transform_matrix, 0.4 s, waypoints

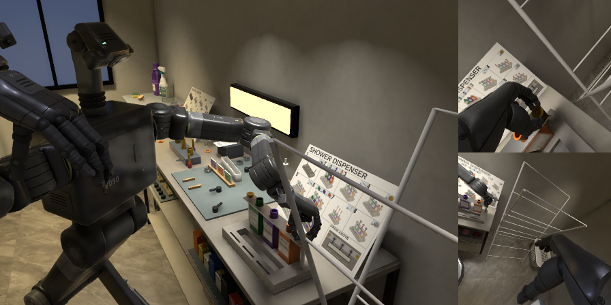R 322 -344 548, 0 0 -100, 89 45 0, 96, tips 15 -12 123, 21 106 124, 4 106 125, -13 107 122, -28 104 102. L 518 199 157, 1 0 -100, -82 -58 -1, 21, tips 15 -29 124, 24 -65 125, 6 -65 126, -10 -40 66, -21 -39 60. Base. Camera 713 -606 736, -43 82 -37, 89 46 -2
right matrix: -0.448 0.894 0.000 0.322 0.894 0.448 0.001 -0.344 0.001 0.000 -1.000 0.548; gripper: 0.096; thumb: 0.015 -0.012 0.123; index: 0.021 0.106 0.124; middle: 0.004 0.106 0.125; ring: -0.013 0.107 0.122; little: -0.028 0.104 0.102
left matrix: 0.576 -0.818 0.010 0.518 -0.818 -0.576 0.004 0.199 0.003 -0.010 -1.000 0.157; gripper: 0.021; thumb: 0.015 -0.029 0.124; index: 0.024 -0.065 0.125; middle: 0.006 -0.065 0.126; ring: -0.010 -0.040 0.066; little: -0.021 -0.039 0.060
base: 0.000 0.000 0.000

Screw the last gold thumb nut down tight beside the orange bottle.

right matrix: -0.448 0.894 -0.001 0.322 0.894 0.448 0.001 -0.344 0.001 0.000 -1.000 0.548
left matrix: 0.315 -0.949 0.004 0.517 -0.949 -0.315 0.004 0.200 -0.003 -0.005 -1.000 0.156; gripper: 0.003; thumb: 0.017 -0.055 0.115; index: 0.022 -0.053 0.121; middle: 0.006 -0.053 0.120; ring: -0.010 -0.040 0.061; little: -0.020 -0.040 0.055
